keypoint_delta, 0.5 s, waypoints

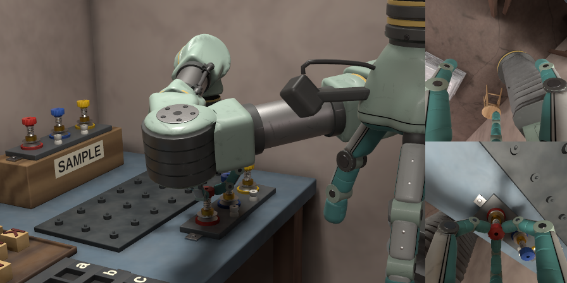R -19 408 1070, 1 100 0, 26 0 97, 21, tips 0 -19 132, 16 9 132, -16 9 131. L 148 210 447, 0 100 0, -59 0 81, 142, tips 0 82 147, 71 -41 147, -71 -41 147. Base. Camera 468, -1 28 96, 100 2 0

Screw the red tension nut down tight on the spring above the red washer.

R500499499527499494471500507t500495500i503502500m497502500 L500500500500500500500500500 B500500500
